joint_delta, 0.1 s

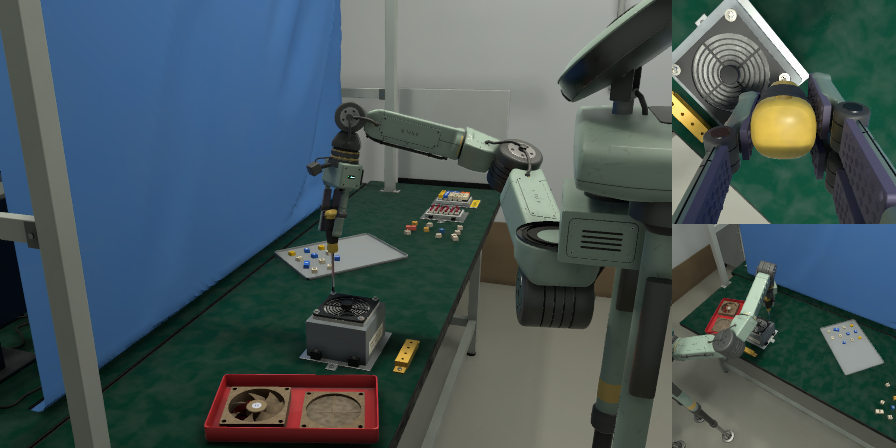R joints 79 111 -76 86 -62 95 -35, 700 -245 269, 13 16 -98, 75 -67 0, 31. Torso joints 605. Base. Camera 240 1002 712, 32 -89 -31, -94 -34 -2

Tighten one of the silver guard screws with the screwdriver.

R457535462479480540511497 B500500500
